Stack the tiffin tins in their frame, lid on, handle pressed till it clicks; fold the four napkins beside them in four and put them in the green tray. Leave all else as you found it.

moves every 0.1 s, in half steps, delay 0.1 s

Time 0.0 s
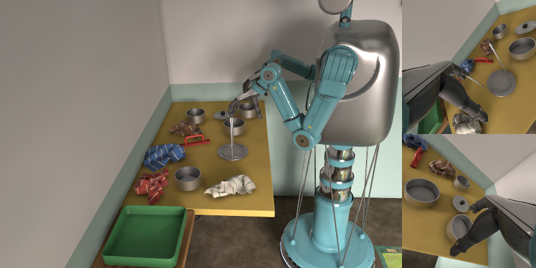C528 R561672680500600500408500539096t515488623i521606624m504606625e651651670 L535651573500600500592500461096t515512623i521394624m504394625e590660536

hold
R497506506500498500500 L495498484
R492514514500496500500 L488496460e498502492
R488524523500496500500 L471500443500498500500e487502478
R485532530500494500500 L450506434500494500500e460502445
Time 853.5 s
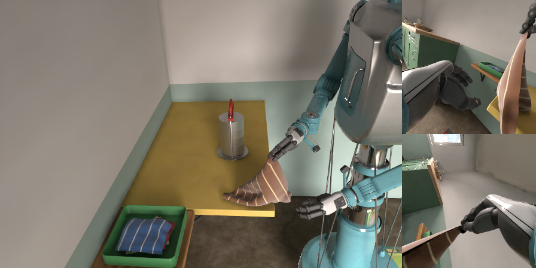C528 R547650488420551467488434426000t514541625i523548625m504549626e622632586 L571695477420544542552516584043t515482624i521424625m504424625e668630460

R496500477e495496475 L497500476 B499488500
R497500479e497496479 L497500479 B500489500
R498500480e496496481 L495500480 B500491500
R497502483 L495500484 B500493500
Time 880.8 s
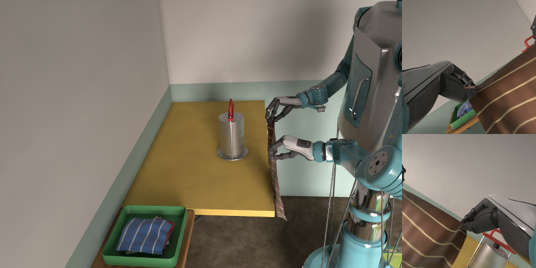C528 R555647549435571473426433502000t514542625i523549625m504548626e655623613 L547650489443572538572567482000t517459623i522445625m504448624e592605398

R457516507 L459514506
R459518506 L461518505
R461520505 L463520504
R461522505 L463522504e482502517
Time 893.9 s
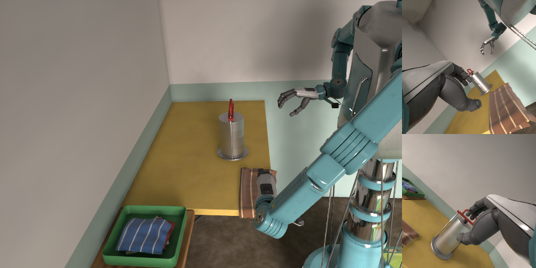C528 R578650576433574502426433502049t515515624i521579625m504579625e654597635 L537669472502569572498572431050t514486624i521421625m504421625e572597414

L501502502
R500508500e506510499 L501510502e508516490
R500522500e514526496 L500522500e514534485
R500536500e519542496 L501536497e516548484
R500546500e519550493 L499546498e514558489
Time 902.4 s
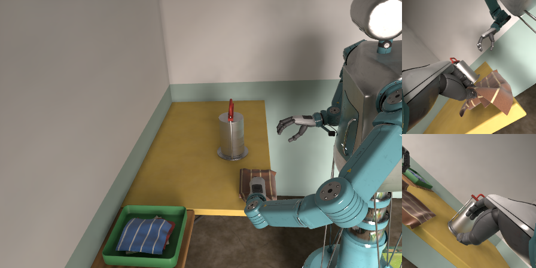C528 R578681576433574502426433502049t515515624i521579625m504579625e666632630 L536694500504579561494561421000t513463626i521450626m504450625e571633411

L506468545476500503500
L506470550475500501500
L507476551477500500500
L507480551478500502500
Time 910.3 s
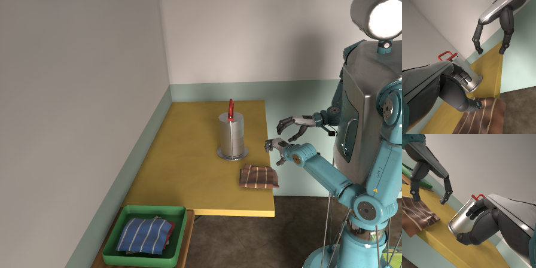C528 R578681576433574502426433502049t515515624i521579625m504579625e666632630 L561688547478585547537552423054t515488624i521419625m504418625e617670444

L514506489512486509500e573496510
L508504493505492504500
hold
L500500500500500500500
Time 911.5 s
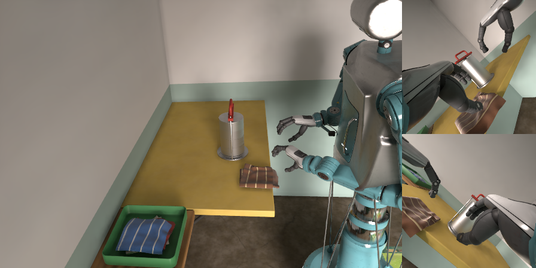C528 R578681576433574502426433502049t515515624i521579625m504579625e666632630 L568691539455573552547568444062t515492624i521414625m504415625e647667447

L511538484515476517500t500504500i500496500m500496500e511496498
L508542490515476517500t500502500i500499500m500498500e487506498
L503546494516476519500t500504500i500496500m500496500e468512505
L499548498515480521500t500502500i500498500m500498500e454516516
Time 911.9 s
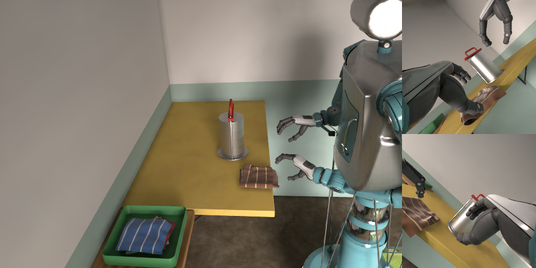C528 R578681576433574502426433502049t515515624i521579625m504579625e666632630 L569698535438561550547579462069t515495624i521411625m504411625e651666447

L493548504512484521500t500504500i500496500m500497500e440518528
L486544511510488517500t500502500i500499500e432516538
L477538516508492514500t500503500i500498500m500498500e430512546
L471532517506494510500t500501500m500499500e432506547
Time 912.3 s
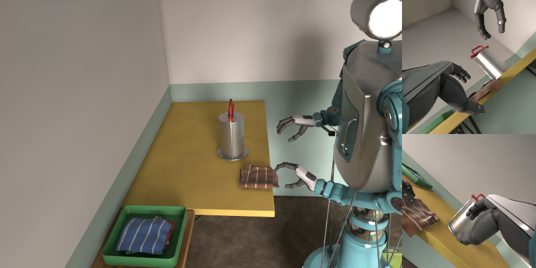C528 R578681576433574502426433502049t515515624i521579625m504579625e666632630 L568708536424546547539589476075t515498624i521408625m504408625e639669452

L469520514503496505500e445504533
L469508511t500496500i500503500m500503500e459502517
L472504507m500501500e469500507
L473502505t500491501i500506501m500503500e474500506
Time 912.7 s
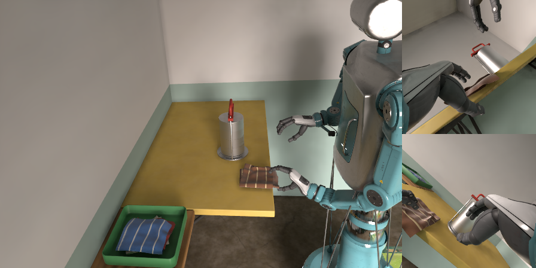C528 R578681576433574502426433502049t515515624i521579625m504579625e666632630 L561712539421540546535592480076t515499624i521408625m504408625e627670459

L477504500t500496500i500505500m500504500e477500504
L483506499t500493500i500508500m500508500e479498503
L490510499t500491500i500511500m500512500e481498507
L497512502t500490500i500512500m500512500e485498509
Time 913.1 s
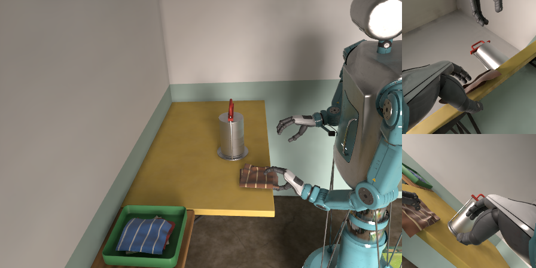C528 R578681576433574502426433502049t515515624i521579625m504579625e666632630 L556713539421541546535591480063t515492625i521415625m504413625e621670461

L501508502t500490500i500505500m500511500e490500506
L507506500t500497500i500505500m500505500
L511502498t500498500i500504500m500504500
L513502499t500497500m500504500
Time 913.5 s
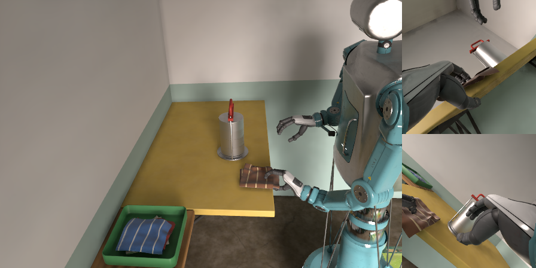C528 R578681576433574502426433502049t515515624i521579625m504579625e666632630 L556715539421540546535591480042t515481625i521424625m504425626e619670462

L513500499t500498499i500503499m500502499e499502491
L515500498t500492499i500506499m500504499e497502490
L514500496t500499500i500502500m500502500e499502491
L512500497t500494499i500505499m500503499e502502492
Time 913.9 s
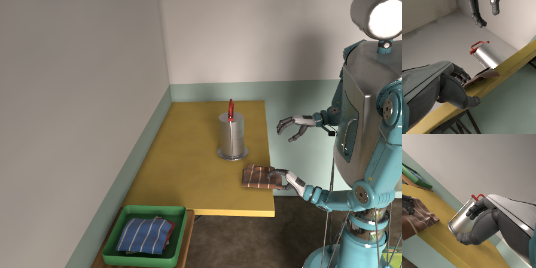C528 R578681576433574502426433502049t515515624i521579625m504579625e666632630 L559714539421540546535591480037t515478624i521426625m504426625e619670460

L511500498t500502500i500502500m500502500
L509500499t500498499i500503499m500502499
L504496500t500501501i500501500m500502500
L500490500t500495501i500507500m500508500
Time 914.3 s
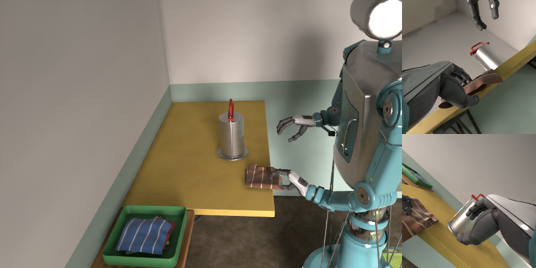C528 R578681576433574502426433502049t515515624i521579625m504579625e666632630 L561714539421541546535591480034t515476624i521428625m504427625e620670459

L497486502t500492501i500511500m500512500
L495486503t500496500i500502500m500501500
L495488503t501489497i499507498m500503498
L497490502t501484495i499509497m500505498
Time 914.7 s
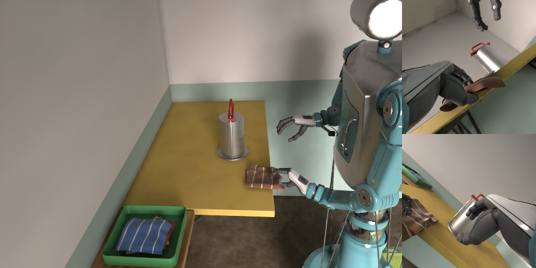C528 R578681576433574502426433502049t515515624i521579625m504579625e666632630 L561712539421541546535591479019t515470625i521436625m504436625e621671457

L498490501
L498492501t499506502i500497502m500499501
L498496501t499506503i501498502m500502501
Lt499505503
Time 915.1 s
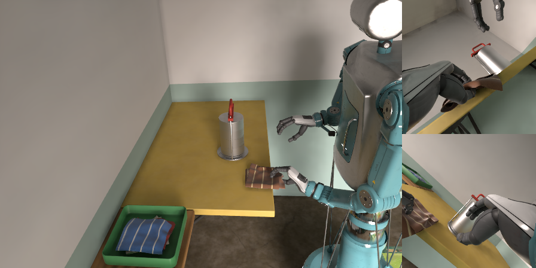C528 R578681576433574502426433502049t515515624i521579625m504579625e666632630 L560710540421541546535591479003t516459621i520441624m504439624e621671456

Lt500499501i500504500m500504501
Lt500496500i500504500m500504500
Lt500495500i500504500m500504500
Li500504500m500505500
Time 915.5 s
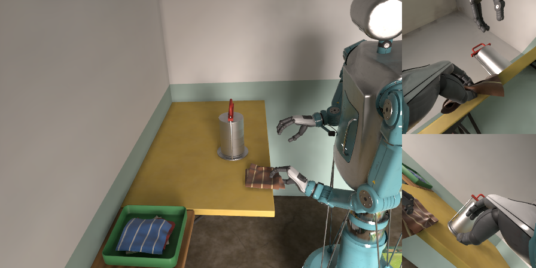C528 R578681576433574502426433502049t515515624i521579625m504579625e666632630 L560710540421541546535591479007t515463624i521442625m504442625e621671456

Lt500496500i500504500m500504500
Lt500496500i500505500m500505500
Lt500494500i500506500m500506500
Lt500493499i500507499m500506499
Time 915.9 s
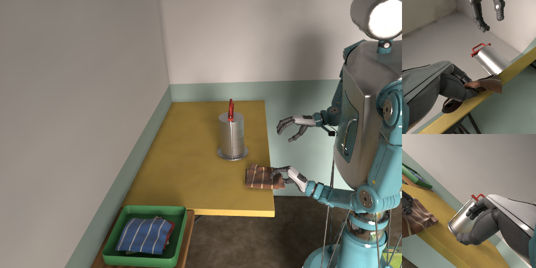C528 R578681576433574502426433502049t515515624i521579625m504579625e666632630 L560710540421541546535591480001t515461625i521444626m504445626e621671456

Lt500497499i500508498m500503499
Lt500490497m500505498
Lt501484494i498511496m501507496
Lt502477492i498514495m501509496
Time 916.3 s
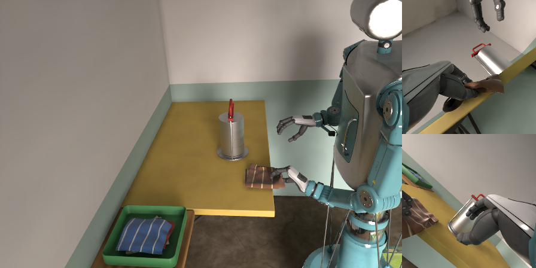C528 R578681576433574502426433502049t515515624i521579625m504579625e666632630 L560709540421541546535591480001t515463626i522447626m504446627e621671456

hold
Li498514494
hold
hold
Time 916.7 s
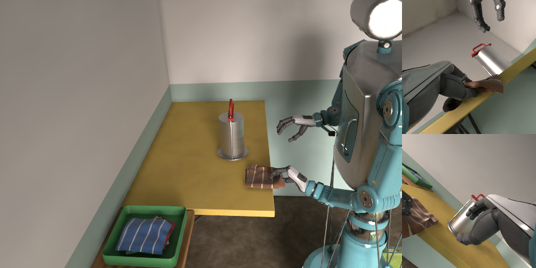C528 R578681576433574502426433502049t515515624i521579625m504579625e666632630 L560709540421540546535592480000t515462626i521447626m505447627e621671456

hold
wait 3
Le478498494
Le463498492
Le459496494
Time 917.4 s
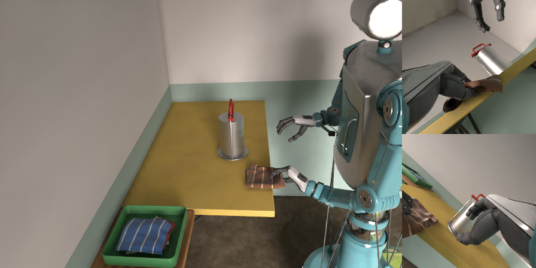C528 R578681576433574502426433502049t515515624i521579625m504579625e666632630 L560709540421540546535592480000t515461626i520446626m505446627e619671455

Le461496497
Le461494500
Le462492502
L499498498
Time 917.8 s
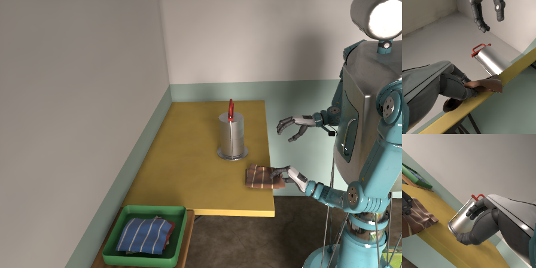C528 R578681576433574502426433502049t515515624i521579625m504579625e666632630 L560709540421540546535592480000t515461626i520446626m505446627e611670455

L499490498498500497500
L498482501497500495500
L497476502497500495500e488498477
L494470501497500495500t502479493i500514495
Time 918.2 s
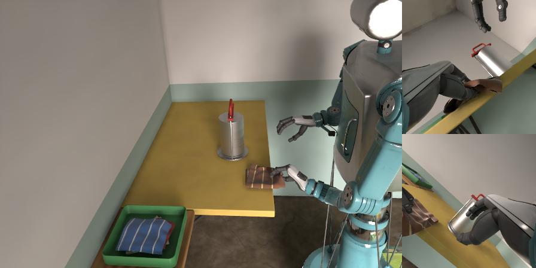C528 R578681576433574502426433502049t515515624i521579625m504579625e666632630 L560707540422542545537591479000t515461626i520446626m505447627e607669452

L493464500496500493500t502481493i500513495m500508496
L486460499494498490500i500514495
L479458501493498488500t502480493
L472456500493496488500
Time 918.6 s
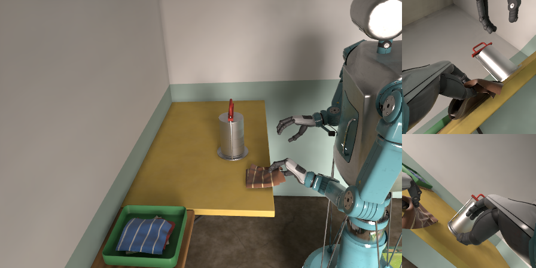C528 R578681576433574502426433502049t515515624i521579625m504579625e666632630 L558700540424549543542587476000t515461626i521447626m504447627e605669446

L469458499495496487500
L468460498495496487500t501479492
L467458499493496488500i498514494
L464454498493494488500t501478492m500509495
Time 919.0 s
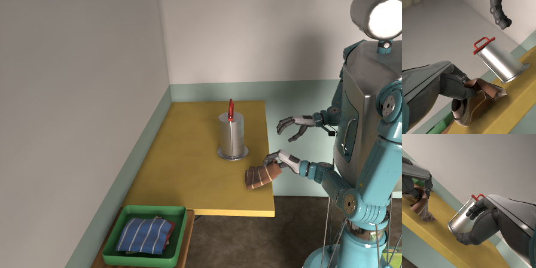C528 R578681576433574502426433502049t515515624i521579625m504579625e666632630 L552692539428558538551581473000t515462626i522447627m504447627e604668442

L459450494494492485500e479494501
L457448490494492485500e473492502
L457448486494492485500e473490502
L455450483494490485500m502508496e474490506
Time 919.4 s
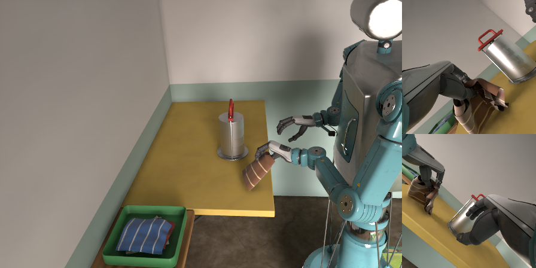C528 R578681576433574502426433502049t515515624i521579625m504579625e666632630 L544682538433567532561574471000t515461626i523447626m503447626e600667442

L456450480495490487500e470490508
L462458483496490489500e473490509
L471470487495492491500
L483484491
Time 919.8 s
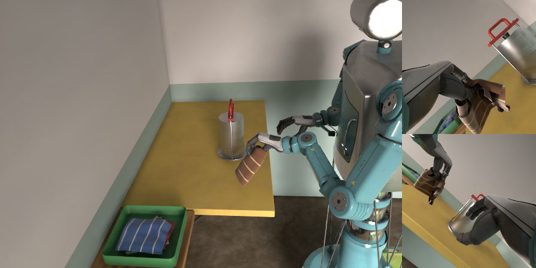C528 R578681576433574502426433502049t515515624i521579625m504579625e666632630 L535672534438575524570566473000t515461626i524447626m504447627e594664443

L494494497
hold
hold
L500500500
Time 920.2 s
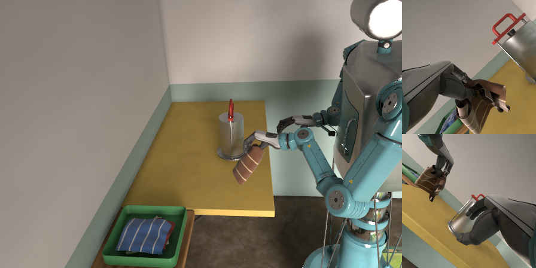C528 R578681576433574502426433502049t515515624i521579625m504579625e666632630 L533670533439576522571565473000t515461626i524447626m504447627e592664444

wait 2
L492492486501498497500
L484482470500496496500
L476474456498496497500
L474470448498494497500
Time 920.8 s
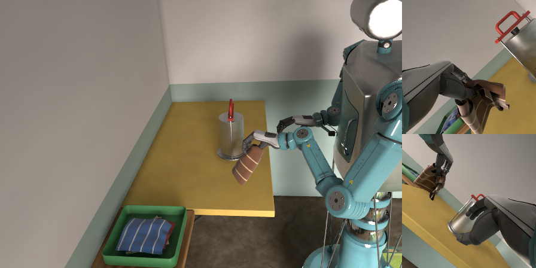C528 R578681576433574502426433502049t515515624i521579625m504579625e666632630 L531668530440577521573563474000t515461626i524447626m504447627e591663442

L471468443500494496500e480484463
L471468443500494496500e479480461
L470470441498494497500e482480462
L470472441498494497500e487480461
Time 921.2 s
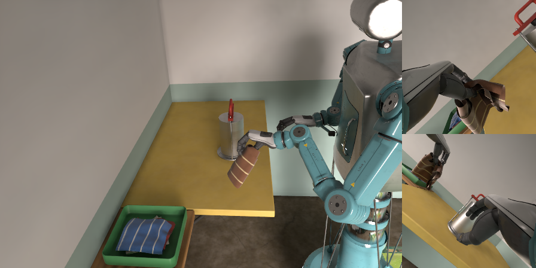C528 R578681576433574502426433502049t515515624i521579625m504579625e666632630 L525662518442579518576561477000t515461626i524447626m504447627e588660434

L471476438500492496500e486480460
L471476438499492494500e487478459
L471476438497494495500
L472476440498494497500
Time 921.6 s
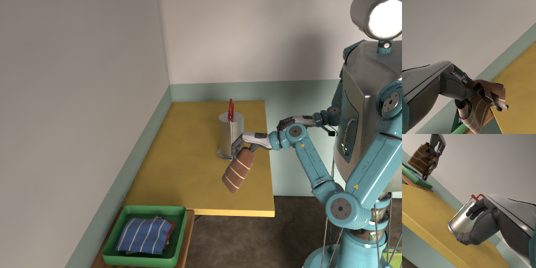C528 R578681576433574502426433502049t515515624i521579625m504579625e666632630 L519656505444581515579558480000t515461626i524447626m504447627e585655426

L473480439500494496500
L472480437500494496500
L470480437498494497500
L472482440498494497500e496466454
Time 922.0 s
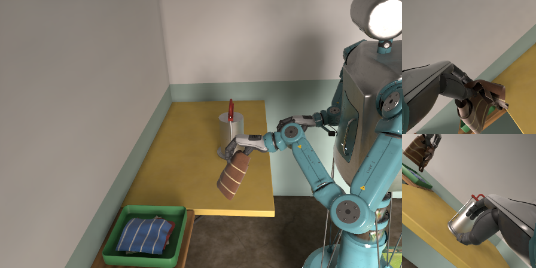C528 R578681576433574502426433502049t515515624i521579625m504579625e666632630 L512651491446583512581555483000t515461626i524447626m504447627e584650417

L478486450e497470460
L485492463501498497500
L492496479501498497500
hold
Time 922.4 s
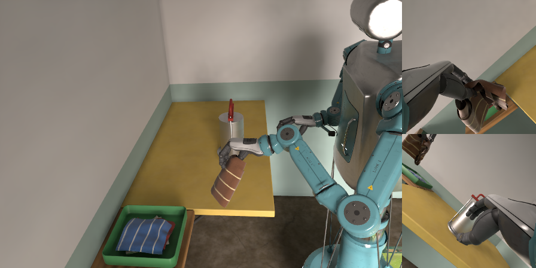C528 R578681576433574502426433502049t515515624i521579625m504579625e666632630 L508649480447584510583553485000t515461626i524447626m504447627e583644409

hold
hold
hold
hold
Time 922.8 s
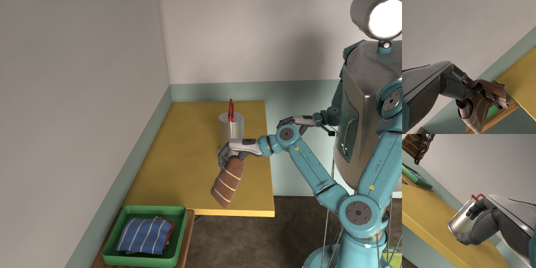C528 R578681576433574502426433502049t515515624i521579625m504579625e666632630 L507648480448585509583553485000t515461626i524447626m504447627e583644408

hold
hold
hold
B502503493
B506509478
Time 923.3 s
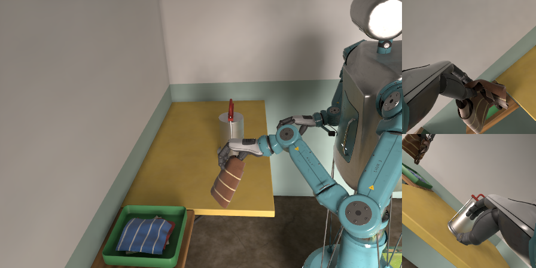C528 R578681576433574502426433502049t515515624i521579625m504579625e666632630 L507648480448585509583553485000t515461626i524447626m504447627e583644408

B511516461
B515522448
B518525440
B519526437
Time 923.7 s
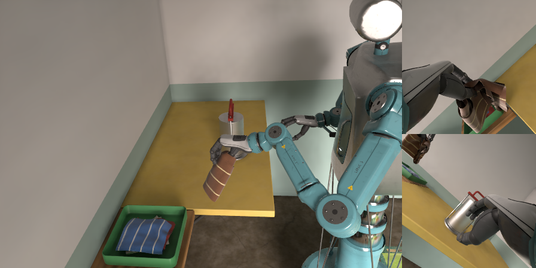C528 R581681577433574509427433510049t515515624i521579625m504579625e674632622 L500648489449585515581553476000t515461626i524447626m504447627e568644410

B518525439
B515522447
B511516461
B506509477
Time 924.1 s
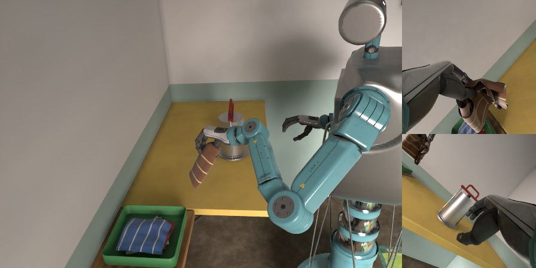C528 R585681579436574521430433524049t515515624i521579625m504579625e684632606 L489649507453585524576553462000t515461626i524447626m504447627e541644417

hold
hold
hold
hold
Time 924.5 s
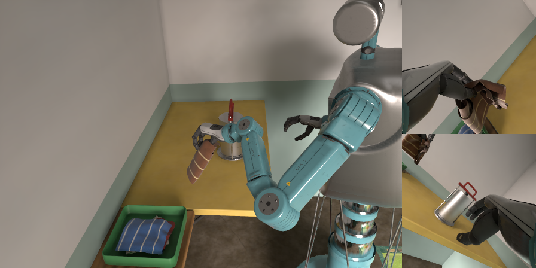C528 R586681579437574524431433527049t515515624i521579625m504579625e687632602 L488648512454585526574553459000t515461626i524447626m504447627e536644420

hold
hold
hold
hold
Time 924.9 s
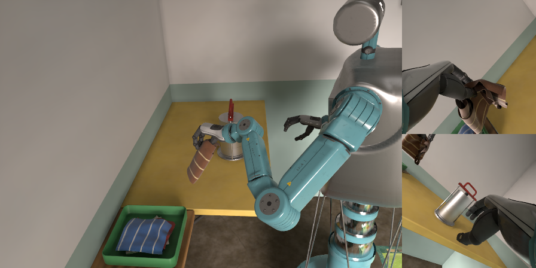C528 R586681579437574524431433527049t515515624i521579625m504579625e687632602 L488648512454585526574553459000t515461626i524447626m504447627e536644419

hold
R500504500 L500504500e505512504
R500516500e511518487 L500518500e517540513
R500532500e517536478 L499534503e524568521
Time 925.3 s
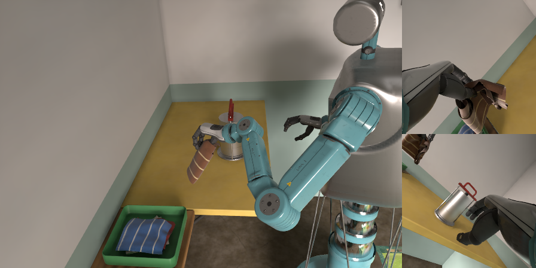C528 R586682579437574524431433527049t515515624i521579625m504579625e687633602 L487649512454585526574553459000t515461626i524447626m504447627e536645420

R500546500e518546475 L498546501e527580521
R498556501e514552473 L500556500e531582521
R500550500e513546478 L500550500500500500500e525572518
R502540499499500498500e510540485 L500540500e515564517
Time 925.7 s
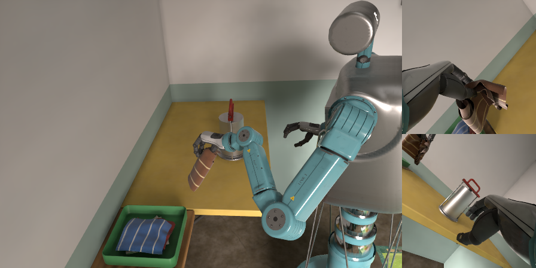C528 R586691579437574524431433527049t515515624i521579625m504579625e690642597 L487658512454585526574553459000t515461626i524447626m504447627e542661424

R500540500e510540485 L500540500e513564518
R500542500500500500500e510542482 L500544500e516566519
R500542500e510542478 L500542500e518566522
R500534500e512538477 L500532500e516564528
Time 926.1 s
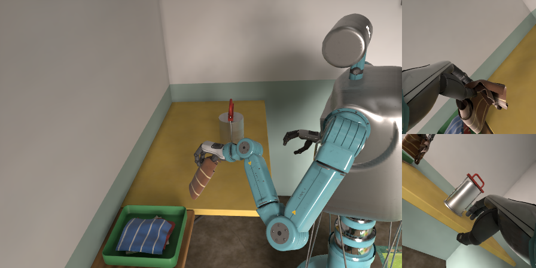C528 R586700579438575524430434527049t515515624i521579625m504579625e692651593 L487668512454585526574553458000t515461626i524447626m504447627e546675427

R500520500501500502500e514528476 L502518499e513556530
R500506500e513514478 L502504499e510532522
hold
hold
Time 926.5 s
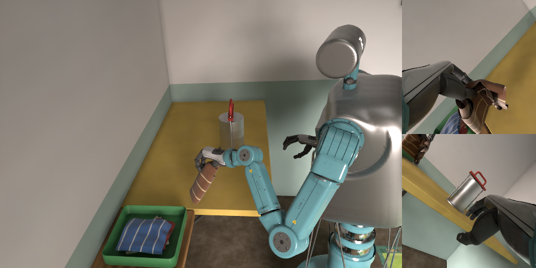C528 R586705579437574524431433527049t515515624i521579625m504579625e695657588 L487672512454585526574553459000t515461626i524447626m504447627e548686432

hold
hold
hold
hold
hold
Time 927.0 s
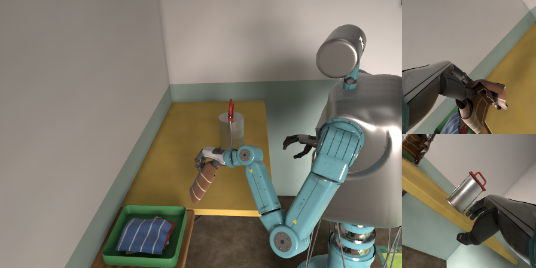C528 R586705579437574524431433526049t515515624i521579625m504579625e695657588 L488672512454585526574553459000t515461626i524447626m504447627e549686433

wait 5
L487490487500498500500
L473480470499496498500
L458474457497496495500
L447470450496494493500
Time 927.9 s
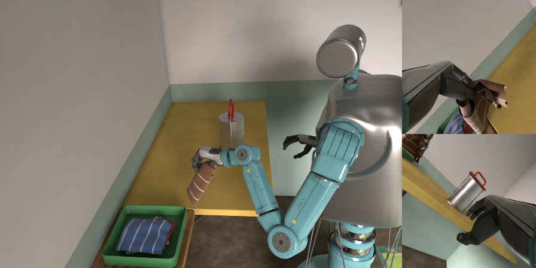C528 R586705579437574524431433526049t515515624i521579625m504579625e695657588 L484669508454585525575552460000t515461626i524447626m504447627e547684431

L441470447496494493500
L439472448496494493500
L437476449497494495500
L433478449497496495500
